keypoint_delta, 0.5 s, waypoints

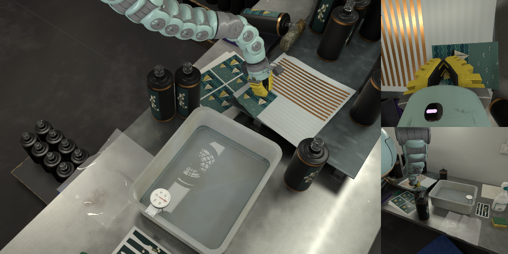R 250 932 767, 34 90 -26, -61 0 -79, 0. Camera 1023, 0 83 55, 100 0 0

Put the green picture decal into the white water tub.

R500507499
